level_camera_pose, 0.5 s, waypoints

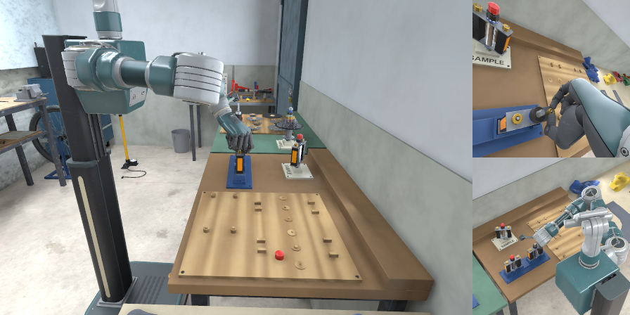R 14 334 842, 1 100 0, 79 -1 -61, 2, tips 15 35 106, 19 58 108, 7 45 63, -10 43 56, -22 42 50. Base. Camera 440, 0 38 92, 100 -1 0
R503584461501600500579499439002t500500500i500500500m500500500r500500500l500500500 B500500500

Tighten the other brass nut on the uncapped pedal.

R503584460501600500579499438007t500496500i501504500r500499500
